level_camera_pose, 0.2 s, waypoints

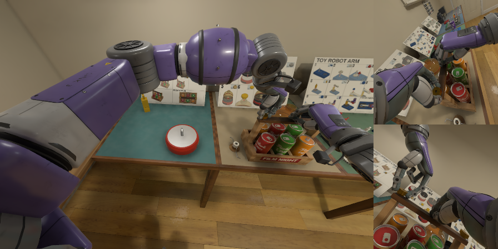R 381 289 327, 6 72 69, 5 -69 72, 0, tips 16 52 121, 25 55 126, 6 55 126, -10 42 59. L 274 279 341, 0 100 -1, -88 -1 -48, 17, tips 14 -31 124, 24 -63 125, 6 -63 125, -10 -41 57. Base. Head 29 44. Camera 477, 0 69 72, 100 0 0
R595572332506572569505431572000t500500500i500500500m500500500r500500500 L568570335500600499412499452017t500500500i500500500m500500500r500500500 B500500500 E500500

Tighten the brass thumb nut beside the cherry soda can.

R595576332506574567506433574000t500497501i499495499m500494498 L569570335500600499400500492002t503488497i499506498m500506497
